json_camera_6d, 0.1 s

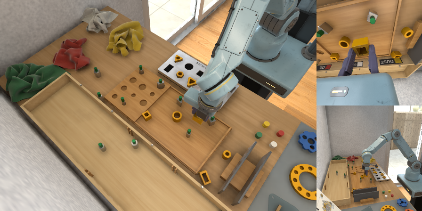R 152 38 702, 3 51 86, 79 52 -33, 33. Base. Camera 737, -3 -50 -87
{"arm": {"position": [0.152, 0.038, 0.702], "rotation": [0.613, -0.690, 0.385, 0.789, 0.516, -0.332], "gripper": 0.033}, "base": [0.000, 0.000, 0.000]}

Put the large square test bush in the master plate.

{"arm": {"position": [0.184, 0.001, 0.722], "rotation": [0.632, -0.681, 0.370, 0.774, 0.531, -0.344], "gripper": 0.001}, "base": [0.000, 0.000, 0.000]}
